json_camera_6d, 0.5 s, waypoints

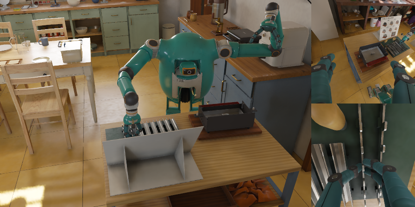R -123 178 1498, -1 86 50, -98 10 -20, 0, tips 0 -8 144, 12 7 146, -12 7 146. L 612 -339 1551, -29 92 -27, -95 -24 21, 126, tips 0 75 145, 12 -74 147, -12 -74 147. Base. Camera 940, -3 -86 -51
{"right": {"position": [-0.123, 0.178, 1.498], "rotation": [0.221, 0.493, -0.841, -0.975, 0.104, -0.195], "gripper": 0.000, "thumb": [0.000, -0.008, 0.144], "index": [0.012, 0.007, 0.146], "middle": [-0.012, 0.007, 0.146]}, "left": {"position": [0.612, -0.339, 1.551], "rotation": [-0.126, -0.317, -0.940, -0.949, -0.237, 0.207], "gripper": 0.126, "thumb": [0.000, 0.075, 0.145], "index": [0.012, -0.074, 0.147], "middle": [-0.012, -0.074, 0.147]}, "base": [0.000, 0.000, 0.000]}

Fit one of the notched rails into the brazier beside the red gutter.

{"right": {"position": [-0.124, 0.129, 1.469], "rotation": [0.221, 0.492, -0.842, -0.975, 0.104, -0.195], "gripper": 0.000, "thumb": [0.000, 0.014, 0.131], "index": [0.012, -0.012, 0.137], "middle": [-0.012, -0.011, 0.137]}, "left": {"position": [0.612, -0.340, 1.551], "rotation": [-0.126, -0.317, -0.940, -0.949, -0.237, 0.207], "gripper": 0.126, "thumb": [0.000, 0.075, 0.145], "index": [0.012, -0.074, 0.147], "middle": [-0.012, -0.074, 0.147]}, "base": [0.000, 0.000, 0.000]}
